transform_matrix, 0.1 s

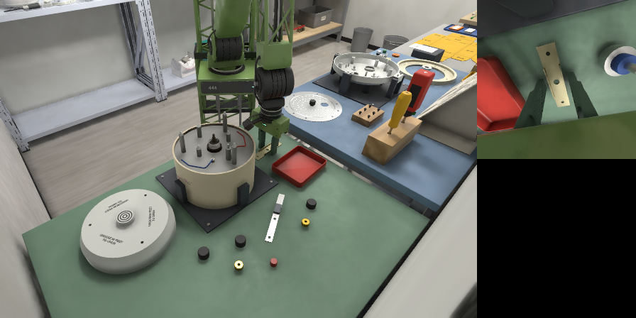R 631 121 -5, 0 0 -100, -75 -66 0, 40. Base. Camera 1347 -14 585, -75 4 -66, 5 100 0
matrix: 0.662 -0.749 0.001 0.631 -0.749 -0.662 -0.001 0.121 0.002 0.000 -1.000 -0.005; gripper: 0.040
base: 0.000 0.000 0.000

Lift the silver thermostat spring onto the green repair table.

matrix: 0.662 -0.749 0.001 0.631 -0.749 -0.662 -0.001 0.121 0.002 0.000 -1.000 0.011
